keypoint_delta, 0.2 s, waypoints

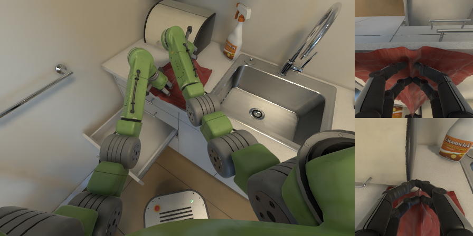R 73 470 729, 35 66 66, 88 0 -47, 0, tips 19 -2 147, 18 7 149, -18 20 144, -18 5 142. L -61 536 523, 26 90 35, -80 0 61, 13, tips 18 7 147, 18 -22 147, -18 -10 147, -18 5 147. Camera 1469, 0 84 54, 100 0 0

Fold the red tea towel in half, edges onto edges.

R501500500495500502503500498t500534475i500450458m500461478r500533471 L501504500508500492491500505t501493499i500505500m500506500r500495499
